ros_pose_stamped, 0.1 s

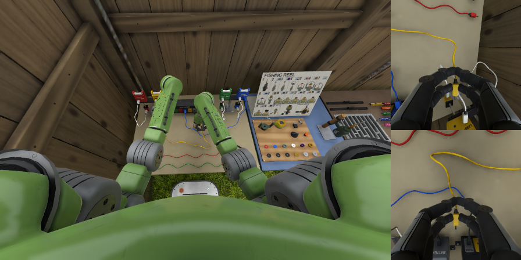R 485 -55 81, 0 1 -100, 0 100 1, 0, tips 19 -3 146, 18 6 147, -18 10 146, -18 -11 146. L 514 192 163, -5 42 -90, 0 91 42, 0, tips 18 3 147, 18 -6 147, -18 -11 145, -18 10 145. Base. Camera 100 -2 819, 44 -2 -90, -4 -100 0
right_pose: {position: {x: 0.4850, y: -0.0551, z: 0.0811}, orientation: {x: 0.001, y: 1.000, z: 0.004, w: 0.002}}
right_gripper: {position: 0.0000}
right_thumb: {thumb_x: 0.0187, thumb_y: -0.0026, thumb_z: 0.1455}
right_index: {index_x: 0.0184, index_y: 0.0056, index_z: 0.1470}
right_middle: {middle_x: -0.0184, middle_y: 0.0104, middle_z: 0.1457}
right_ring: {ring_x: -0.0184, ring_y: -0.0111, ring_z: 0.1458}
left_pose: {position: {x: 0.5138, y: 0.1920, z: 0.1627}, orientation: {x: 0.003, y: -0.976, z: -0.217, w: 0.026}}
left_gripper: {position: 0.0000}
left_thumb: {thumb_x: 0.0180, thumb_y: 0.0027, thumb_z: 0.1467}
left_index: {index_x: 0.0184, index_y: -0.0055, index_z: 0.1468}
left_middle: {middle_x: -0.0184, middle_y: -0.0112, middle_z: 0.1454}
left_ring: {ring_x: -0.0184, ring_y: 0.0104, ring_z: 0.1451}
base: {forward: 0.0000, left: 0.0000, turn_left: 0.000}

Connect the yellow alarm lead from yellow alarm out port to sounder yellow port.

right_pose: {position: {x: 0.4835, y: -0.0551, z: 0.0820}, orientation: {x: 0.001, y: 1.000, z: 0.004, w: 0.002}}
right_thumb: {thumb_x: 0.0184, thumb_y: 0.0344, thumb_z: 0.1146}
right_index: {index_x: 0.0184, index_y: -0.0467, index_z: 0.0938}
right_middle: {middle_x: -0.0184, middle_y: -0.0405, middle_z: 0.0993}
right_ring: {ring_x: -0.0184, ring_y: 0.0401, ring_z: 0.0994}
left_pose: {position: {x: 0.5122, y: 0.1919, z: 0.1637}, orientation: {x: 0.004, y: -0.976, z: -0.217, w: 0.024}}
left_thumb: {thumb_x: 0.0182, thumb_y: -0.0373, thumb_z: 0.1129}
left_index: {index_x: 0.0184, index_y: 0.0461, index_z: 0.0952}
left_middle: {middle_x: -0.0184, middle_y: 0.0388, middle_z: 0.1014}
left_ring: {ring_x: -0.0184, ring_y: -0.0385, ring_z: 0.1013}
base: {forward: 0.0367, left: 0.0001, turn_left: -0.002}
